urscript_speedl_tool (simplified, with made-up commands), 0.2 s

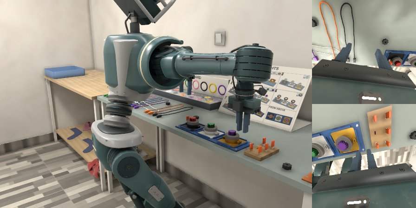R 315 367 962, 0 100 1, 59 0 -81, 17. L 150 325 1438, -1 100 0, 44 0 -90, 70. Base. Camera 456, -1 26 96, 100 3 0

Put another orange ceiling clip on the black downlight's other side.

right: speedl(in_tool([-0.011, 0.159, 0.056, 0.00, 0.00, 0.00]), a=5)
right: rq_move(215)
left: speedl(in_tool([0.000, 0.000, 0.000, 0.00, 0.00, 0.00]), a=5)
left: rq_move(93)
set_base([0.000, 0.000, 0.00])
